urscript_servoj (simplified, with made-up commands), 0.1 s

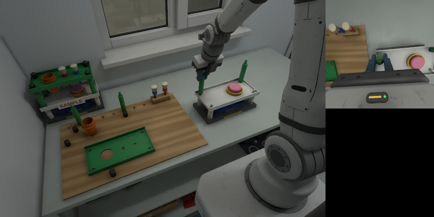R joints 4 15 125 2 24 -6, 528 -29 181, 29 0 -96, -1 -100 0, 21. Torso joints 503. Base. Camera -70 375 674, 68 -25 -69, -38 -92 -5
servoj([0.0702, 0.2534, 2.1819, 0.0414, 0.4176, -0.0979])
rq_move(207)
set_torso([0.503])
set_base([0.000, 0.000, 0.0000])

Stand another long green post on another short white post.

servoj([0.0706, 0.2689, 2.1885, 0.0454, 0.3949, -0.1022])
rq_move(230)
